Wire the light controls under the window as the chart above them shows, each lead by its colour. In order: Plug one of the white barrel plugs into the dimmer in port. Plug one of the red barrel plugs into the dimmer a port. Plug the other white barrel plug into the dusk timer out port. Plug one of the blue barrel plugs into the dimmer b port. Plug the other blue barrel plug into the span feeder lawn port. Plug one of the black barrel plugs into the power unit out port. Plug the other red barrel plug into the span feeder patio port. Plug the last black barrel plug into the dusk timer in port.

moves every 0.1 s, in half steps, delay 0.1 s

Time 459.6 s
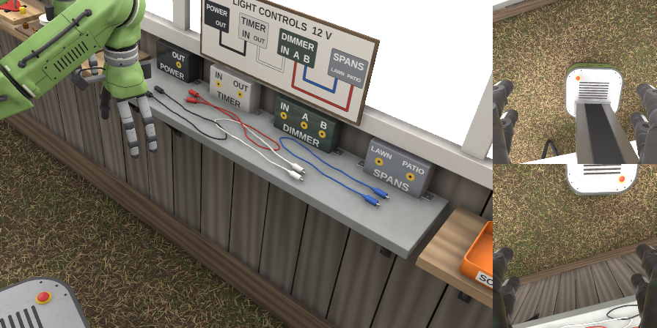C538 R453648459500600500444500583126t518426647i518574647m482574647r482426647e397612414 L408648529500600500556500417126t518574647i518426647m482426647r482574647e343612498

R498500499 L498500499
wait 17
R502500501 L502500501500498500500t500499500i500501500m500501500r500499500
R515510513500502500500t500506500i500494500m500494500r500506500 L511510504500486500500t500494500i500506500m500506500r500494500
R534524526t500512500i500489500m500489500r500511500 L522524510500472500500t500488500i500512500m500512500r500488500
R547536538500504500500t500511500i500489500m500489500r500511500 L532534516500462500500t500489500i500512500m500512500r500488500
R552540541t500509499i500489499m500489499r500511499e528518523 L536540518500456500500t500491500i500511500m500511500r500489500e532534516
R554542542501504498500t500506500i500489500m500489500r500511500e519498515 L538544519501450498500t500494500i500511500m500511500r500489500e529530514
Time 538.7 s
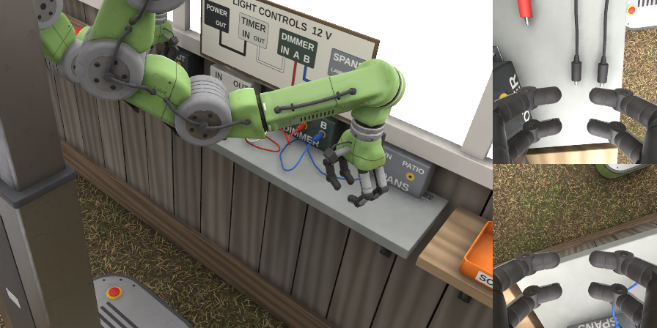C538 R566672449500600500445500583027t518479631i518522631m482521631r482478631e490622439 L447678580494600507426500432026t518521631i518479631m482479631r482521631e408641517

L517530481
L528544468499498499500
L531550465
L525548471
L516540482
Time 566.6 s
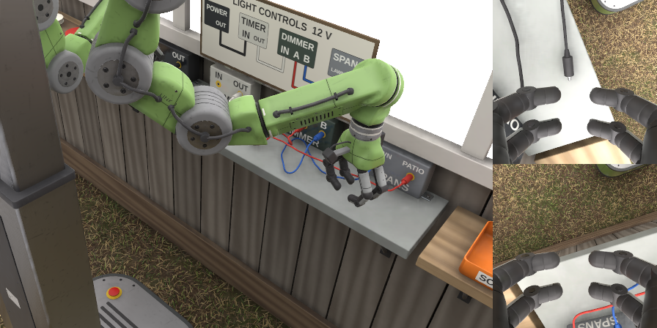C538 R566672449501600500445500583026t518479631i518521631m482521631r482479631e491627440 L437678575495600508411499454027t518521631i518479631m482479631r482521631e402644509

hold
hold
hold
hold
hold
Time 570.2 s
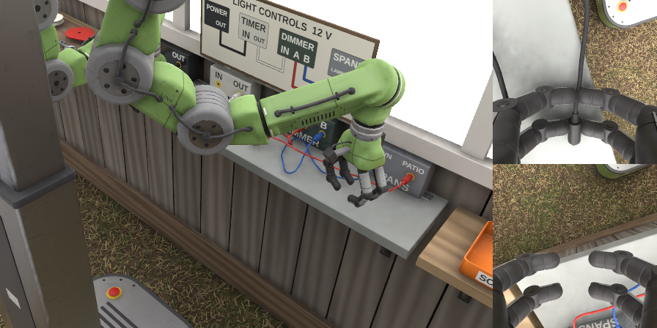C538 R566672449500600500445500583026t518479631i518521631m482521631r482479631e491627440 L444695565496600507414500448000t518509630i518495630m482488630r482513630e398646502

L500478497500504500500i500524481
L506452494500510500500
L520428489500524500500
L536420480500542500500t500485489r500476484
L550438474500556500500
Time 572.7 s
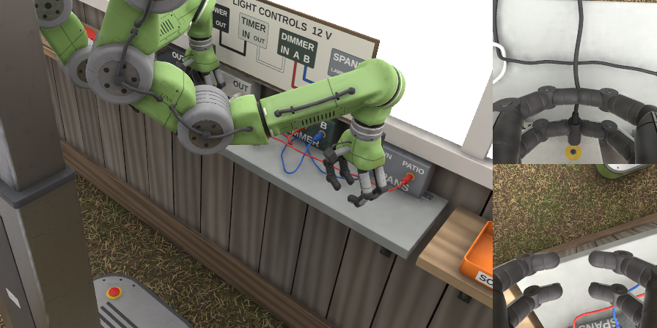C538 R566672449500600500445500583026t518479631i518521631m482521631r482479631e491627440 L483685559505600506422500563000t518507629i518497629m482488629r482512629e417642514

L511500517
L510498513
L510496513
L511496517
L512496519m500524484
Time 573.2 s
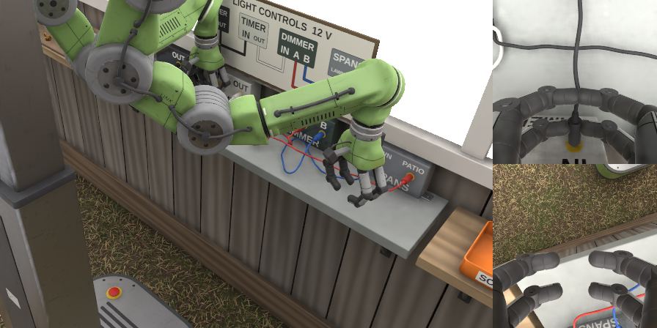C538 R566672449500600500445500583026t518479631i518521631m482521631r482479631e491627440 L486685563504600505422500563000t518507629i518497629m482488629r482512629e421640517

L514494520
hold
L505496511
L501498507
L499498501
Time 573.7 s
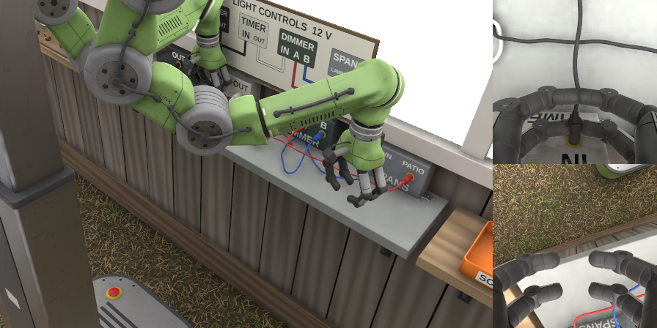C538 R566672448500600500445500583026t518479631i518521631m482521631r482479631e491627440 L486685564505600505422500563000t518507629i518497629m482488629r482512629e422639518

L496498498
L496500498
hold
hold
hold
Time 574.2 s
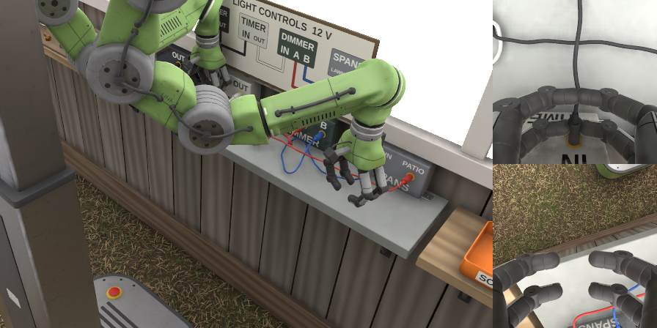C538 R566672449500600500445500584026t518479631i518521631m482521631r482479631e491627440 L486685563505600506422500563000t518507629i518497629m482488630r482512629e421640517

hold
Lt500487491i500519485m500521486r500479486
Lt500497497i500506494m500510494r500490494
Lt500509500i500489500m500496499r500503499
Lt500513502i500482501m500491501r500509501
Lt500515503i500481502m500490502r500510502
Lt500509502m500492502
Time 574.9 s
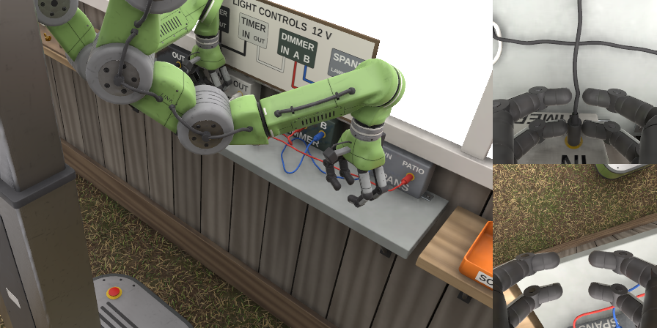C538 R566672449500600500445500583026t518479631i518521631m482521631r482479631e491627440 L486685563505600506422500563015t518517630i518486629m482483630r482517629e421640517

Lt500502500i500496501m500497501r500503501
hold
Lr500499500
Li500501500
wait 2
L494482494
L488464490
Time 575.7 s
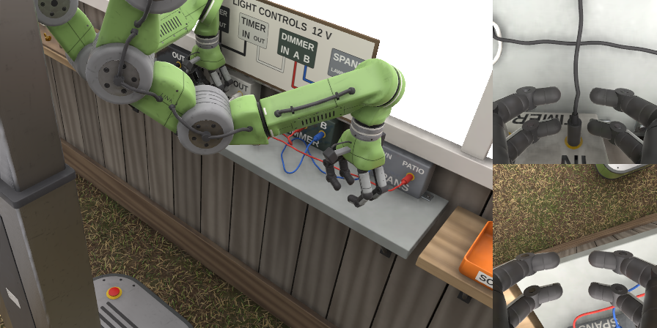C538 R566672449500600500445500583026t518479631i518521631m482521631r482479631e491627440 L486685563505600506422500563027t518521631i518479631m482478631r482521631e421640517

L464458488
L437464489
L412476504499500501500
L398486523497500503500
L392494534496500504500
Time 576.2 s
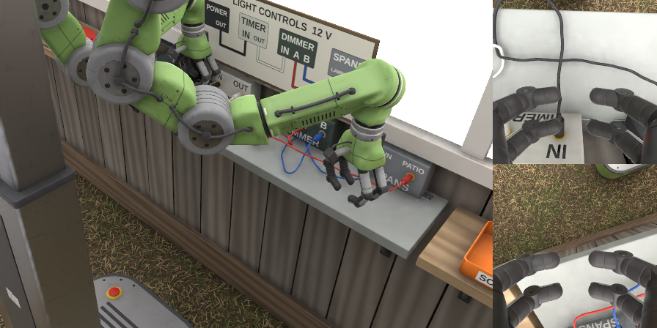C538 R566672449500600500445500583026t518479631i518521631m482521631r482479631e491627440 L475676562505600506422500563027t518521631i518479631m482478631r482521631e415642514

L392496537
L392496534497500503500
L390496533
L392496531498500504500
L392496531498500504500
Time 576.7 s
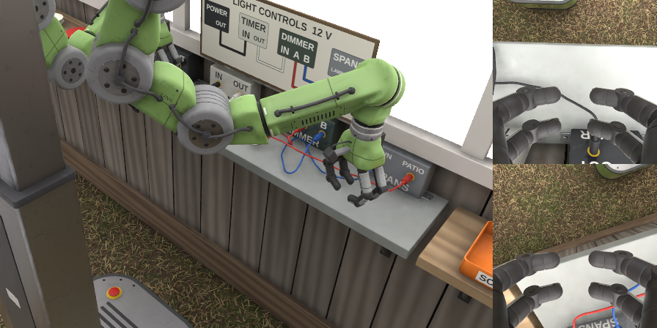C538 R566672449500600500445500583026t518479631i518521631m482521631r482479631e491627440 L448675571504600503422501563027t518521631i518479631m482478631r482521631e404643511

L390496533497500506500
L390496533
L390496533498500504500
L392494531
L396494530498500504500
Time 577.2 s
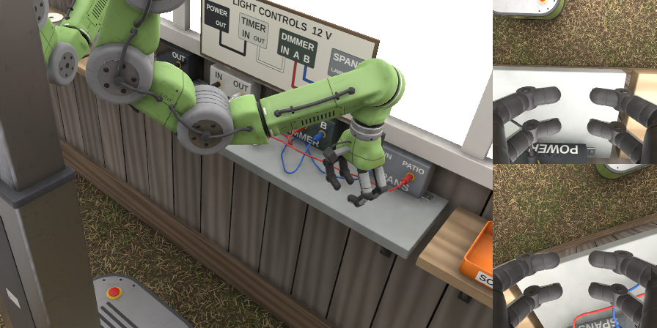C538 R566672449500600500445500583026t518479631i518521631m482521631r482479631e491627440 L421673579502600501423501563027t518521631i518479631m482478631r482521631e399640510

L405496527
L425496522498500504500
L446498516
L470498509
hold
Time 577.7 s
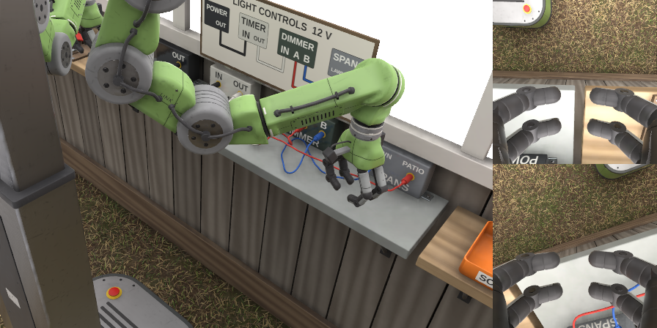C538 R566672449500600500445500584026t518479631i518521631m482521631r482479631e491627440 L400672586501600500423501563027t518521631i518479631m482478631r482521631e397638514

L497498497
Le500462489
hold
hold
hold
